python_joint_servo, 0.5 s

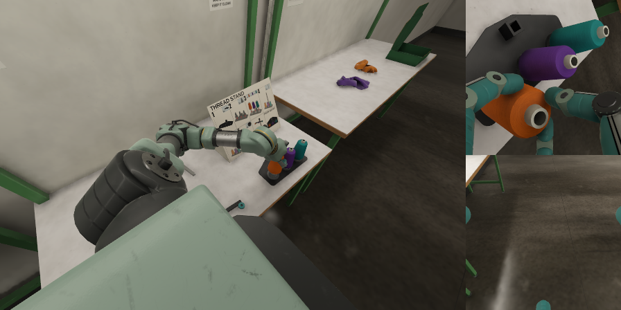R joints 53 108 -47 133 -145 40 -7, 461 -472 490, 94 -3 -34, -20 -86 -47, 142, tips 0 -82 147, 71 41 147, -71 41 147. L joints 33 53 -49 119 50 -86 -100, 534 290 153, 65 1 -76, 76 -1 65, 32, tips 0 10 143, 28 -14 146, -28 -14 146. Torso joints 440. Base. Head 50 50. Camera 74 58 711, 41 49 -77, 77 -64 0
right.servo_j([0.919, 1.890, -0.820, 2.319, -2.529, 0.704, -0.121])
right.gripper.move(0.142)
right.move_thumb(0.000, -0.082, 0.147)
right.move_index(0.071, 0.041, 0.147)
right.move_middle(-0.071, 0.041, 0.147)
left.servo_j([0.574, 0.918, -0.853, 2.083, 0.879, -1.509, -1.739])
left.gripper.move(0.032)
left.move_thumb(0.000, 0.010, 0.143)
left.move_index(0.028, -0.014, 0.146)
left.move_middle(-0.028, -0.014, 0.146)
torso.move(0.440)
base.move(0.000, 0.000, 0.000)
head.move(0.873, 0.872)

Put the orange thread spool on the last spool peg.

right.servo_j([0.918, 1.890, -0.818, 2.319, -2.527, 0.704, -0.122])
left.servo_j([0.524, 0.895, -0.866, 2.023, 0.788, -1.422, -1.770])
left.gripper.move(0.017)
left.move_thumb(0.000, 0.008, 0.141)
left.move_index(0.010, -0.011, 0.140)
left.move_middle(-0.011, -0.010, 0.140)
